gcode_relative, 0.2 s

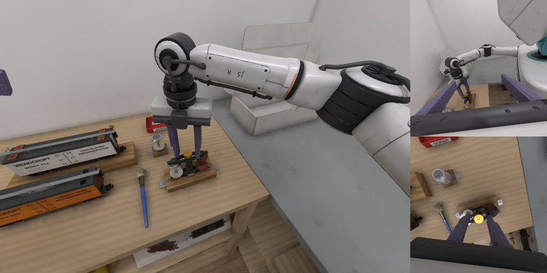R 465 31 114, 0 0 -100, -14 -99 0, 48. L 249 166 385, 42 -85 -32, -91 -42 -7, 128. Base. Camera 154 -4 451, 75 -4 -67, -5 -100 0

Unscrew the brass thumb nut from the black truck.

T1 G91 G1 X0.0 Y0.0 Z0.0 A0.0 B0.0 C0.0 S8.3
